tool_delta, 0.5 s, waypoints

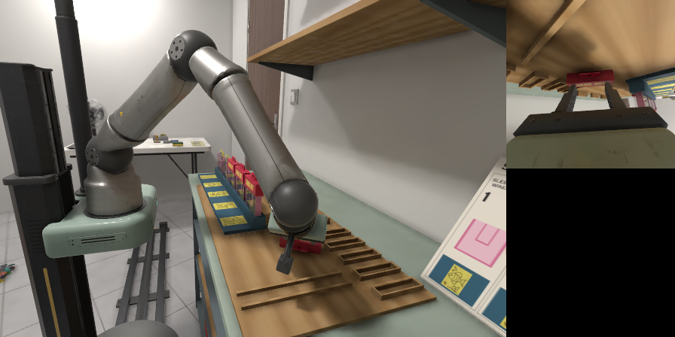R 119 307 541, 22 67 71, -96 0 30, 53. Base. Camera 364, 1 26 97, 100 -3 0

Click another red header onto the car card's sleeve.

R522499522500500499477 B500500500
